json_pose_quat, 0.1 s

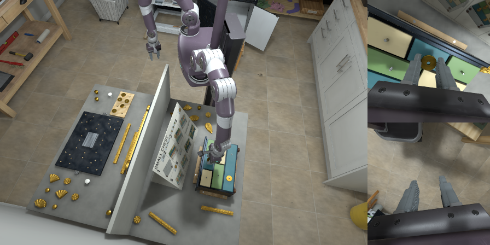R 300 -234 149, 1 0 -100, 96 27 1, 43. L 55 599 147, 12 -3 -99, -11 -99 1, 32. Base. Camera 289 955 1255, -10 -48 -87, -99 15 3
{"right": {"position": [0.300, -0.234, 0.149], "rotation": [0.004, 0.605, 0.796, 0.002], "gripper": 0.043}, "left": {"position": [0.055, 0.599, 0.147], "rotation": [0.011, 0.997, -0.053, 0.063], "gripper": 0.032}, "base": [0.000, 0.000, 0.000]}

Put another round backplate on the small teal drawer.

{"left": {"position": [0.055, 0.599, 0.135], "rotation": [0.010, 0.997, -0.053, 0.063], "gripper": 0.027}}
